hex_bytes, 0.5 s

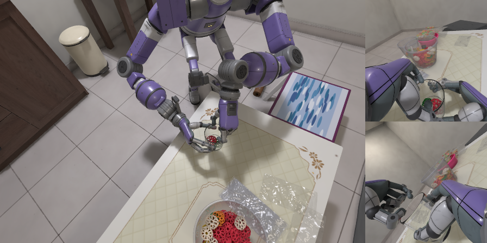R 46 624 303, 98 12 -15, -15 -1 -99, 70, tips 15 7 125, 21 94 128, 3 90 126, -12 89 122. L 55 586 300, -32 95 -6, -19 0 98, 28, tips 16 -17 107, 16 -77 108, 6 -43 72, -10 -40 64. Camera 752, -9 85 52, 99 11 0

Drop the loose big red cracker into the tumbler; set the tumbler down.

7388A77D38008008006EB8008008008008008008008008008008008007537E1710800800800AA17FC82881E7F47E781A8007F480B800800800
